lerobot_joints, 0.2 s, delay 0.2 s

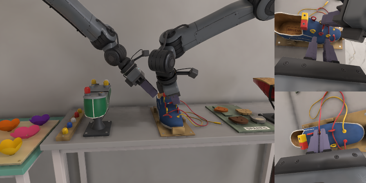R joints 35 2 -92 68 -52 -88 52, 372 -15 102, 51 -38 -78, -84 0 -55, 6. L joints 47 37 -94 80 -31 12 -154, 393 72 130, -6 -69 -72, -100 9 0, 21. Torso joints 654. Base. Camera -310 172 311, 97 -5 -24, -6 -100 -2
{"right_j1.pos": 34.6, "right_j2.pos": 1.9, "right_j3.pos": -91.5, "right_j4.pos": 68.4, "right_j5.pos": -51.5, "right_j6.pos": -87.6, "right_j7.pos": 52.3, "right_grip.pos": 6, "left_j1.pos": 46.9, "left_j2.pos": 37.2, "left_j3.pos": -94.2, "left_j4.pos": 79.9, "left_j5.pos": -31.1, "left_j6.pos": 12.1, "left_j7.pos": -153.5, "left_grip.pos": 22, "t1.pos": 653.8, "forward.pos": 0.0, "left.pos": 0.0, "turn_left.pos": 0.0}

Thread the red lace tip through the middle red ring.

{"right_j1.pos": 36.6, "right_j2.pos": 1.7, "right_j3.pos": -94.7, "right_j4.pos": 68.2, "right_j5.pos": -47.9, "right_j6.pos": -82.3, "right_j7.pos": 53.6, "right_grip.pos": 0, "left_j1.pos": 46.9, "left_j2.pos": 37.3, "left_j3.pos": -94.2, "left_j4.pos": 80.0, "left_j5.pos": -31.1, "left_j6.pos": 12.1, "left_j7.pos": -153.5, "left_grip.pos": 22, "t1.pos": 653.8, "forward.pos": 0.0, "left.pos": 0.0, "turn_left.pos": 0.0}
